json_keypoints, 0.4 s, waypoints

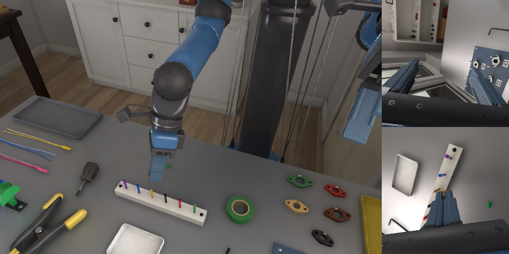R 497 -280 69, 35 -14 -93, -88 -38 -28, 5. L 584 33 358, 77 -28 -58, -56 14 -81, 94. Camera 854 -123 557, -73 -15 -67, -21 98 0
{"right": {"points": [454.8, -263.5, 179.7, 507.8, -275.3, 72.0, 485.8, -284.9, 65.1]}, "left": {"points": [492.2, 66.1, 427.2, 552.2, 40.6, 311.5, 616.5, 25.0, 404.4]}}

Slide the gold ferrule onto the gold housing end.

{"right": {"points": [457.9, -239.1, 175.4, 510.5, -263.6, 69.9, 495.0, -276.0, 66.9]}, "left": {"points": [492.2, 66.1, 427.2, 552.2, 40.4, 311.5, 616.4, 24.9, 404.4]}}
